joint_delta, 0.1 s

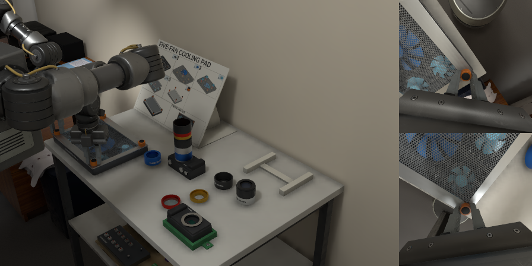R joints 85 0 -111 107 -72 -11 161, 383 -17 54, 0 0 -100, 59 -81 0, 24. L joints 95 32 -128 115 -56 -10 -161, 436 247 54, 0 0 -100, -49 87 0, 24. Torso joints 775. Base. Camera -430 -1158 929, 66 56 -50, 63 -77 -3

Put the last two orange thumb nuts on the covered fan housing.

R501500498499502501474510 L499502502498498501522515 B500500500
